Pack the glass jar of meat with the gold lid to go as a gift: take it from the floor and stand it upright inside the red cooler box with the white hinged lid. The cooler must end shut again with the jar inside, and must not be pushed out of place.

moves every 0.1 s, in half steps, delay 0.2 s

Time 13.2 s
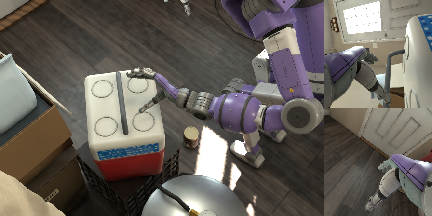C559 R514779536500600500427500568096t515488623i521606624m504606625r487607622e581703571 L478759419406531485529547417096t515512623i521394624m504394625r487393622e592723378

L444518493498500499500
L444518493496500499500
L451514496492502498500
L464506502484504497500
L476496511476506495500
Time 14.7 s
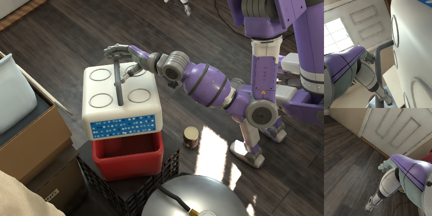C559 R514779536500600500427500568096t515488623i521606624m504606625r487607622e580703571 L459752442408528471526485405096t518515622i520393624m504394625r487393622e571754403

L486492579461500492500t491492502
L486496581461502492500i503501501
L485502577461502492500t492494501e423510560
L487508578461502492500
L489512572464502493500i503502501
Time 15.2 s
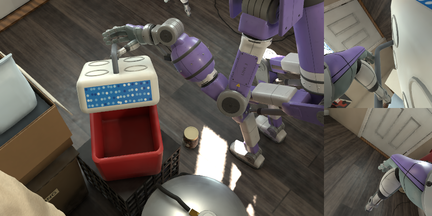C559 R514779536500600500427500568096t515488623i521606624m504606625r487607622e580703571 L455750460410521462525454415096t516512623i520393624m504394625r487393622e552760417

L490512560469502493500t492494501
L491510543475504492500
L493508529483504495500i503503501
L497504516t491494501i503504501
Li504504501
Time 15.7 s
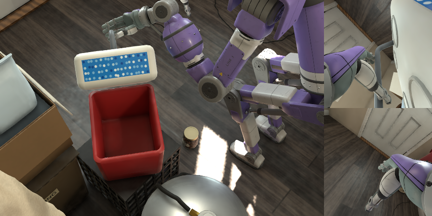C559 R514780536500600500427500568096t515488623i521606624m504606625r487607622e580703571 L453752473411516458523436426096t516512623i520392623m504394625r487393622e543760428

hold
hold
L500500500499500498500t491495500
L501500498502500499500i503502501
L501498496508500502500i503504501
L503494497511500503500t493498500i503506502
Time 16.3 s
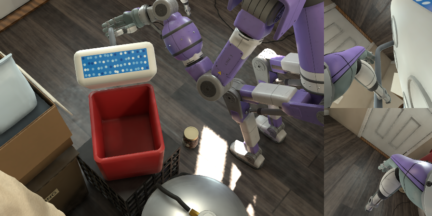C559 R514779536500600500427500568096t515488623i521606624m504606625r487607622e581703571 L453752474411516458523436427096t514510624i521395624m504394625r487393622e542760429

L513492500513498506500i502507502
L525490506515498507500t497501499i501507502
L545492516511500505500t499502499i499506501
L563496527507502504500t503502500i499502501m500501500r500501500
L577516536501506502500t506503500i498494499m500501500
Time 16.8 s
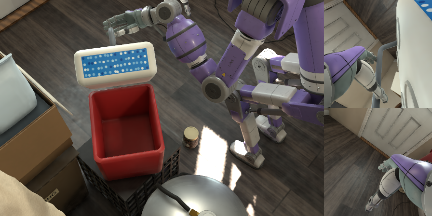C559 R514779536500600500427500568096t515488623i521606624m504606625r487607622e581703571 L457750475410516459527447420095t508508623i524402626m504394625r487393622e549762428

L584536540499512504500t505501500i498493498r500501500
L590558542497518503500t504501500i499494498
L592574542498520501500e566494455
L593582538499516498500e560490460
L590584534504508493500m500501500e546488466
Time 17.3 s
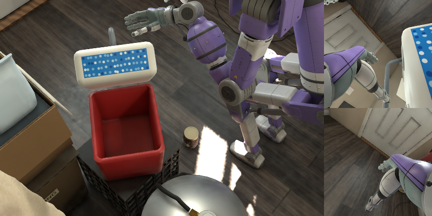C559 R514779536500600500427500568096t515488623i521606624m504606625r487607622e580703571 L477758484406514468520448417096t514511623i521396625m504395625r488394622e566763424

L591590525510500486500e534488471
L586596513516492482500t500499500i500501500r500501500e532490478
L577602500522484475500e529492481
L567600493528478471500i500501501m500501500r500501500e524492484
L557604484531476466500e524490482
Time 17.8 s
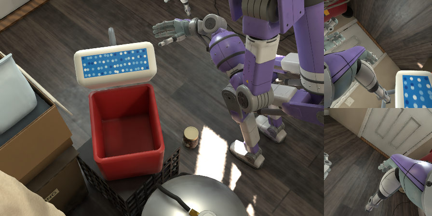C559 R514780536500600500427500568096t515488623i521606624m504606625r487607622e580703571 L500782491408526471515453413096t515511623i521396624m504395625r488395622e576761417

L551608476532476464500t500499501m500501500r500501500e520488477
L545606468531482459500m500501500
L541606462528488456500i500501500m500501500r500501500
L540606458527494452500
L537606453525498451500t500499500i500501500m500501500r500501500
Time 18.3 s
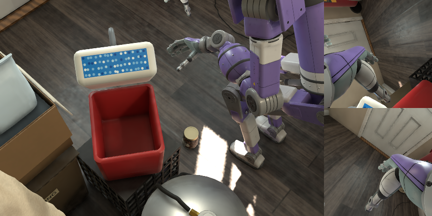C559 R514779536500600500427500568096t515488623i521606624m504606625r487607622e581703571 L515810485428561467520472406096t515510624i521397625m504397625r488396622e580757410

L538606451526500449500
L536604450524498449500t500499500m500501500r500501500
L535608446524494447500
L533610445526492447500i500501500m500501500r500501500
L533606447525488451500
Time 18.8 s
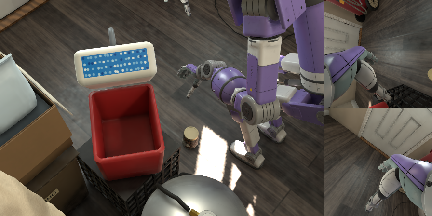C559 R514779536500600500427500568096t515488623i521606624m504606625r487607622e581703571 L526839474462591482513486402095t515508624i521398625m504398625r488398622e568752399

L527596454523488457500
L517570463517490470500
L506544475510494480500
L505522489505498489500
hold
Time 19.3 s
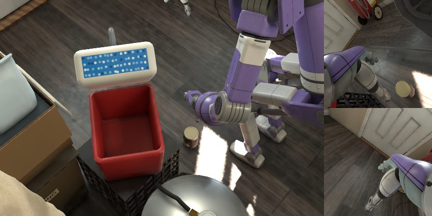C559 R514780536500600500427500568096t515488623i521606624m504606625r487607622e580703571 L534862463497600498520499402094t515508624i521399625m504398625r488398622e548751402

hold
L502500501500500500500
hold
hold
hold
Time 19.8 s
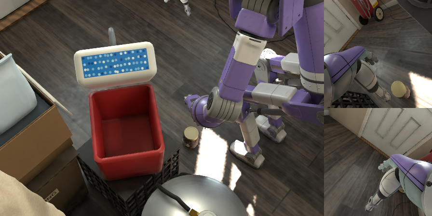C559 R514779536500600500427500568096t515488623i521606624m504606625r487607622e581703571 L535864462500600500521500402094t515508624i521399625m504398625r488398622e546751403

R500508500e499510502 L500506500e500506500
R500520500e499526504 L501518498e500518500
R500536500e498542506 L502534499e500532500
R500546500e496552507 L502544499498500499500e499542502
R500556500498500499500e496560507 L502554499e500548508
R500554500e496560507 L500554500e500550508
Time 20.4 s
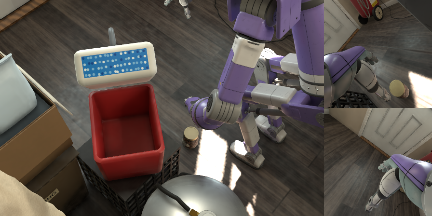C559 R514786536500600500427500568096t515488623i521606624m504606625r487607622e580711572 L535870462500600499520499402094t515508624i521399625m504398625r488398622e546757404

R500552500e493558508 L500552500e500550506
R500546500e493554508 L498546499e499546502
R500544500e493552510 L500542500e499544498
R500540500e493552510 L500540500e499542496
R500542500e491552510 L500544500e499544498
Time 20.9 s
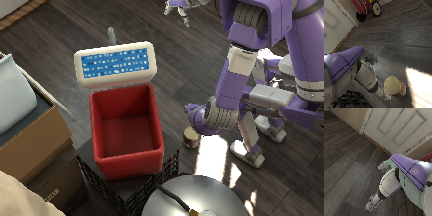C559 R514799536500600499427501568096t515488623i521606624m504606625r487607622e579725574 L535883462501600499520499402094t515508624i521399625m504398625r488398622e546769405

R500544500e491552510 L498544499e500544500
R500544500e491552510 L499542502e501544498
R499540502e491552510 L500542500e501544498
R500542500e491552510 L500544500e499544498
R500544500e489552509 L499544502e500544500
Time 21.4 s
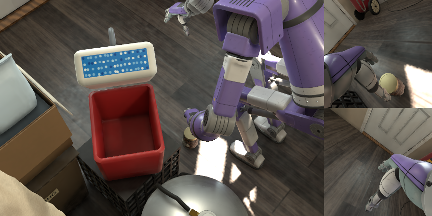C559 R514810536500600499427501568096t515488623i521606624m504606625r487607622e577738577 L535894462500600499520499402094t515508624i521399625m504398625r488398622e546780405

R500542500502500501500e489552509 L498542501e500544500
R500532500e491546510 L498534501502500501500e501538496
R500522500e491538510 L498524501e501530490
hold
R500502500 L500504500
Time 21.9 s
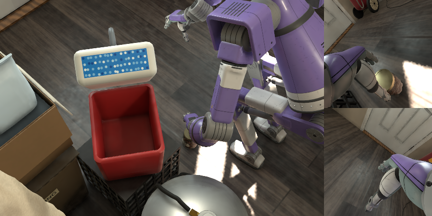C559 R514819536500600500427500568096t515488623i521606624m504606625r487607622e575749579 L535903462500600500520500402094t515508624i521399625m504398625r488398622e546789404

hold
hold
hold
hold
L501504498
L501508498
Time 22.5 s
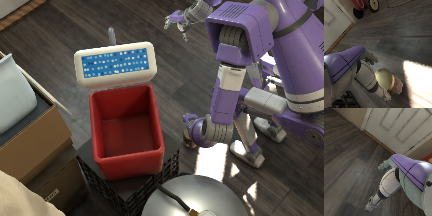C559 R514819536500600500427500568096t515488623i521606624m504606625r487607622e574751580 L535904462500600500520500402094t515508624i521399625m504398625r488398622e546791403

L503512497
L503512497
L502512494
L501512496
L501512496t500496500i500503500m500503500r500502500
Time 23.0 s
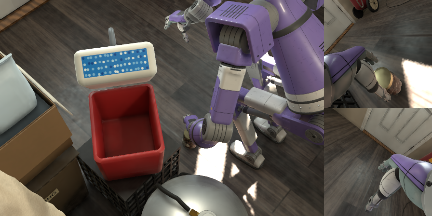C559 R514819536500600500427500568096t515488623i521606624m504606625r487607622e574751580 L535906462500600500520500402094t515508624i521399625m504398625r488398622e546792405

L501512498t500495501m500501500r500504500
L499512498t500485502i500508501m500504500
L500512500t500498500i500501500m500501500
L500512500t500492501i500505501m500503500
L500512500t500506499i500498500m500501500
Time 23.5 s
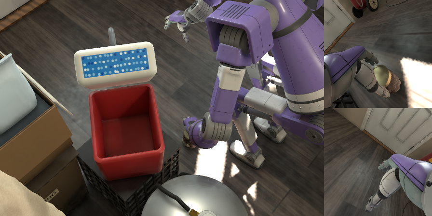C559 R514819536500600500427500568096t515488623i521606624m504606625r487607622e574751580 L535909461500600500520500402080t515498625i521405626m504401625r488402622e546794407

L500512500t500500499i500502499m500505500r500504500
L500514500t500498500i500501500m500502500r500505500
L500514500t500502499i500499499r500501500
L500512500t500498500i500502500m500501500r500502500
L500512500t500486500i500509500m500505500
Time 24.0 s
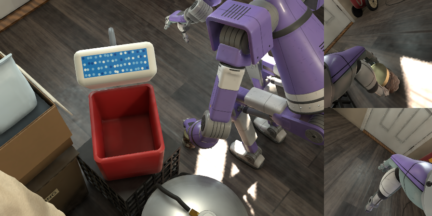C559 R514819536500600500427500568096t515488623i521606624m504606625r487607622e574751580 L535913461500600500520500402077t515498625i521406626m504405625r488406622e545796410

L500512500t499500500i500501500m500501500r500501500
Lt500504499m500501500
L501504498t500506499
hold
Lt500498500i500502500r500501500
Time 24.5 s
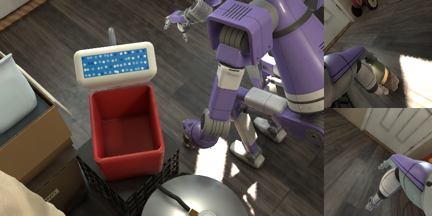C559 R514819536500600500427500568096t515488623i521606624m504606625r487607622e574751580 L535915461500600500520500402077t515498624i521407625m504407625r488407622e545798413

Lt500493500i500506500r500505500
Li500501500
Lt500494500r500505500
Lt500498500i500502500r499500500
Lt500484499i499512500m500505500r500502500
Lt501470497i499520500m500510500r500504500
Lt502461493i499524499m500513499r501506500
Lr501506500
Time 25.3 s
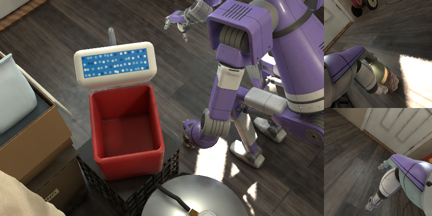C559 R514819536500600500427500568096t515488623i521606624m504606625r487607622e574751580 L535915461500600500520500402067t515491624i522410625m504408625r487411622e545798413

Lt502462492i499525498m500513499r501506500
hold
Lt502462491r501506500
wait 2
L500496500
L500488500
L501468498502498501500
L501444496502496501500
L505426485502490501500
L509406476502484501500
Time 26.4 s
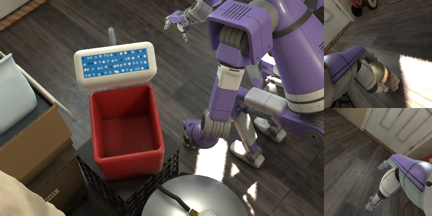C559 R514820536500600500427500568096t515488623i521606624m504606625r487607622e574751580 L535911460500600500521500402066t516491625i522411625m504408625r487412622e546794407

L512396466500476500500i498520498m502514498r501507500
L512394460499472502500
L513398458501468502500
L513398456501466502500
L510398453500464500500
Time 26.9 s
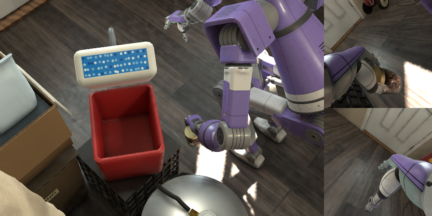C559 R514820536500600500427500568096t515488623i521606624m504606625r487607622e574751580 L538887452501600500539500408061t517489624i521416626m504409625r487410622e565777389

L509400448500462500500t499463491i499516498m500512499
L505408447499462502500
L504414447499462502500
L498420445499460502500
L495424440499460502500
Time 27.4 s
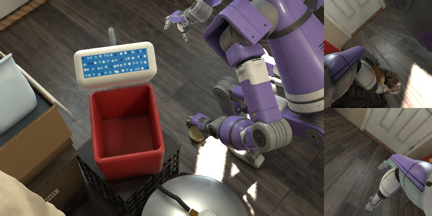C559 R514819536500600500427500568096t515488623i521606624m504606625r487607622e574751580 L540863439500600500566500425061t516489624i521416625m504409625r487410622e588756384

L492430437499460502500
L487434438500460500500
L482436436500460500500
L478438435499460502500
L474438434499462502500
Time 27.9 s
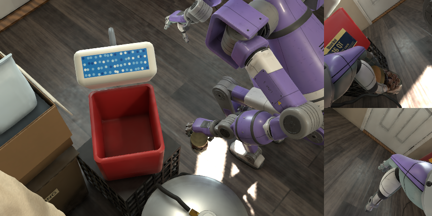C559 R514820536500600500427500568096t515488623i521606624m504606625r487607622e574751580 L538845424501600500588499453061t516489624i521416625m504409625r487410622e602740387

L472436435500462500500
L469432436500464500500
L465422435499464502500t499463491r502508500
L467416438498468501500
L467408444498470501500
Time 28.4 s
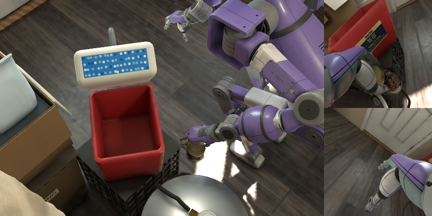C559 R514820536500600500427500568096t515488623i521606624m504606625r487607622e574751580 L531829407501600501599500485061t516489624i521416625m504409625r487410622e607728390

L468402453499474502500
L470398460499476502500
L472398469500482500500e484418518
L470396476498484499500e501442525
L465392483498488501500e513466527
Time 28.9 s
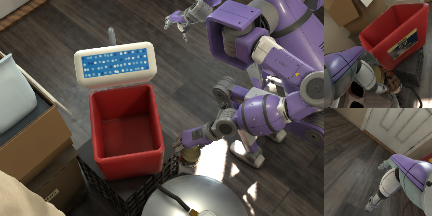C559 R514820536500600500427500568096t515488623i521606624m504606625r487607622e574751580 L523805394500600501600500509061t515489624i521416625m504409625r487410622e604708393

L461394492499490502500e513484521
L450404500e498502499
L435412508e482522478
L423432512e459542454
L411450517499504502500e433556438
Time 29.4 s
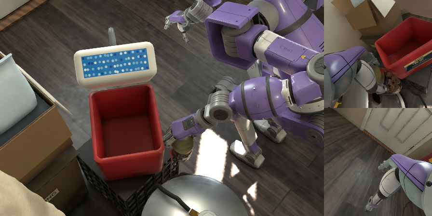C559 R514819536500600500427500568096t515488623i521606624m504606625r487607622e574751580 L512780392501600500598499518061t515489624i521416625m504409625r487410622e604705394

L400470520e409568429
L391484521499504502500e390582429
L397498521e386582442
L409506518e395564462
L433508513498498501500
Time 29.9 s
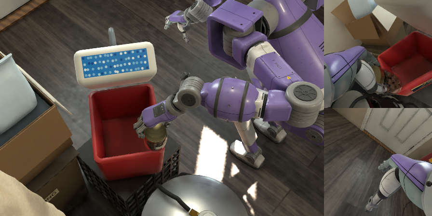C559 R514820536500600500427500568096t515488623i521606624m504606625r487607622e574751580 L490772396501600501599499515061t515489624i521416625m504409625r487410622e587719380

L455508509
L475502505
hold
hold
hold
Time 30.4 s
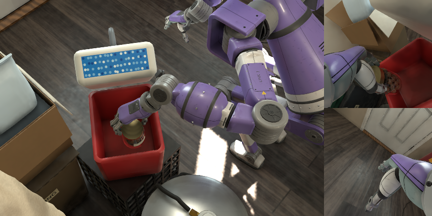C559 R514820536500600500427500568096t515488623i521606624m504606625r487607622e574751580 L474774399500600500599500516061t515489624i521416625m504409625r487410622e569727374

L499496502500504500500
L496498505499512502500
L491500510498524501500r503508499
L487502515498532501500
L485504516498538499500
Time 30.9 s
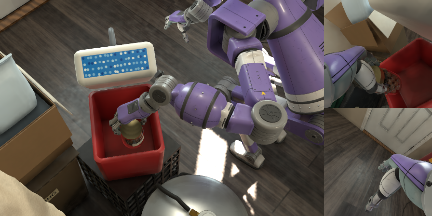C559 R514820536500600500427500568096t515488623i521606624m504606625r487607622e574751580 L474775400499600500599501510061t515489624i521416625m504409625r487410622e568727374

L485504516498540501500
L485506516496540501500
L485512516496536501500
L490534514495528503500
L493554508493516504500
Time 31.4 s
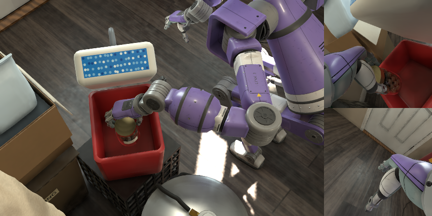C559 R514820536500600500427500568096t515488623i521606624m504606625r487607622e574751580 L470777403499600498598501480061t515489624i521416625m504409625r488410621e565729374

L498574506490508505500
L498586506488504505500
L501594502488502505500
L501596502488500507500
L501594502488500507500
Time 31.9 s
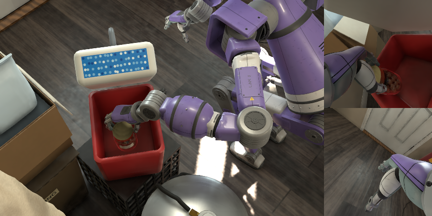C559 R514820536500600500427500568096t515488623i521606624m504606625r487607622e574751580 L468795405495599490594501466061t515489624i521416625m504409625r488410621e561736374

L501588504489500507500
L501582502491500503500
L501570502495500503500
L501556502
L502542501498500501500
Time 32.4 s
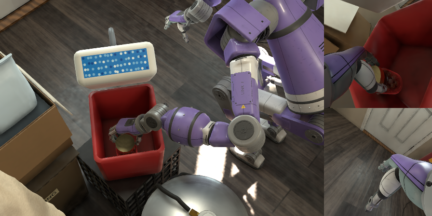C559 R514819536500600500427500568096t515488623i521606624m504606625r487607622e574751580 L468819405491598482594502465061t515489624i521416625m504409625r488410621e558749376

L500528500
L500522500
L499512502
L502506499
L502506499
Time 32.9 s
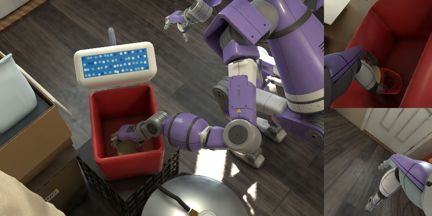C559 R514819536500600500427500568096t515488623i521606624m504606625r487607622e574751580 L468829406491598481594502465061t515489624i521416625m504409625r489409621e558754377

Lt502464491r501509500
hold
hold
L500496500
hold
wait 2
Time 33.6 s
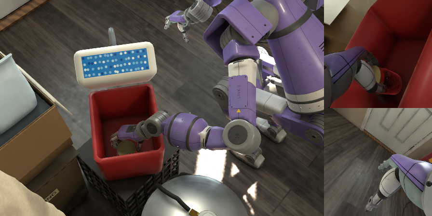C559 R514820536500600500427500568096t515488623i521606624m504606625r487607622e574751580 L468829406491598480594502465061t515489624i521416625m504409625r488409621e557754377

L500496500
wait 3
L500500500500500500500t501474496i499511500m500509500r500506500
Lt500492500i500503500m500503500r500502500
Lt500501500i500499500m500499500r500499500
Lt500501500i500499500m500499500r501498500
Lt500501500i500498500m500498500r501498500
Lt500502500i500498500m500498500r500497500
Lt500507500i500494500m500494500r500494500
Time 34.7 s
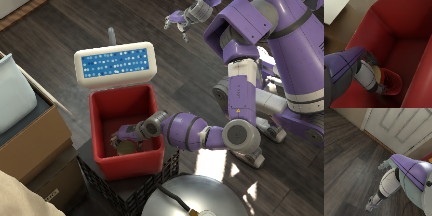C559 R514819536500600500427500568096t515488623i521606624m504606625r487607622e574751580 L468829406491598481594502465067t515492624i521414626m504407625r488407621e557754377

Lt500511500i500491500m500491500r499492500
Lt500508500i500495500m500495500r499495500
Lt500503500m500499500r499500500
Lt500499500m500503500r500503500
Lm500504500r500504500
Lm500505500r500504500
Lm500504500r500503500
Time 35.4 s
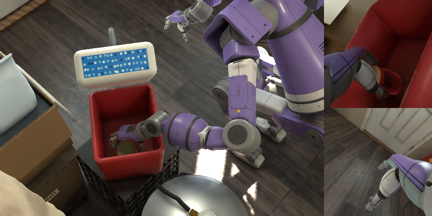C559 R514820536500600500427500568096t515488623i521606624m504606625r487607622e574751580 L468829406491598481594502465082t515501624i521407626m504401625r487402622e557754377

Lt500505500i500495500m500498500r500497500
L502494501t500507500i500492500m500494500r500494500
L502484499r500494500
L501464496502500501500
L500442494503496497500
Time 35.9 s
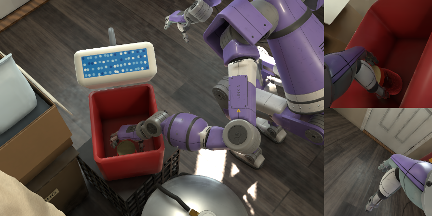C559 R514820536500600500427500568096t515488623i521606624m504606625r487607622e574751580 L468828406491598481594502465092t515507625i522399626m504401626r487400622e558753377

L502418488507492492500
L501404484508488486500
L498396479512482483500
L496398478515480479500
L496396478515478477500
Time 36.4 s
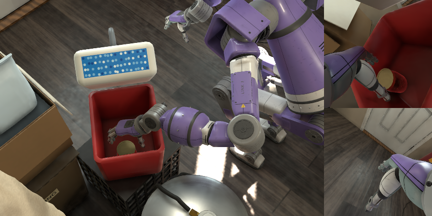C559 R514819536500600500427500568096t515488623i521606624m504606625r487607622e574751580 L468809403499599485596497472094t515508624i521399626m504399625r487398622e558739374

L498392479517478480500
L501390484515480484500
L506392487516482488500
L509392492514488494500
L512392495515494500500e508480500
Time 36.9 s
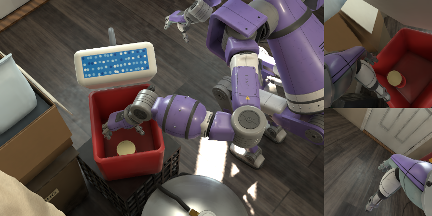C559 R514819536500600500427500568096t515488623i521606624m504606625r487607622e574751580 L469782398516599500598484488094t515508624i521399626m504399625r487398622e556731374

L516394503513500506500
L518396510509508511500
L519398520507516517500
L518402530506522521500
L519410539505526525500
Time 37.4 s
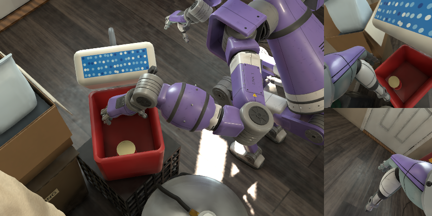C559 R514820536500600500427500568096t515488623i521606624m504606625r487607622e574751580 L473754400512599511599490487094t515508624i521399626m504399625r487398622e559728374

L519418548503528524500
L519430556502530521500
L519438568500532521500
L520444579496530520500
L521448588493528515500
